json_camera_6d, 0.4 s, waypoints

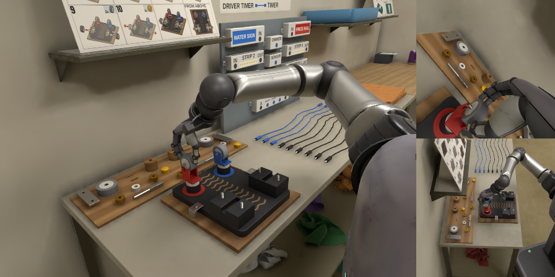R -50 46 684, 6 91 41, -72 -24 65, 36, tips 13 15 104, 20 63 105, 5 63 105, -8 36 47. Base. Camera 426, -5 -91 -40
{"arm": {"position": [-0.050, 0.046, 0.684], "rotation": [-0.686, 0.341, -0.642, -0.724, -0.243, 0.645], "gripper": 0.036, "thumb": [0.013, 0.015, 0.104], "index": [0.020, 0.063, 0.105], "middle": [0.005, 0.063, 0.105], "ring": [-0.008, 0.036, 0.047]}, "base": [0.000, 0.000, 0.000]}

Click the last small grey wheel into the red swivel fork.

{"arm": {"position": [-0.049, 0.061, 0.691], "rotation": [-0.686, 0.341, -0.643, -0.725, -0.242, 0.645], "gripper": 0.021, "thumb": [0.014, 0.037, 0.099], "index": [0.019, 0.050, 0.102], "middle": [0.005, 0.051, 0.102], "ring": [-0.008, 0.035, 0.047]}, "base": [0.000, 0.000, 0.000]}
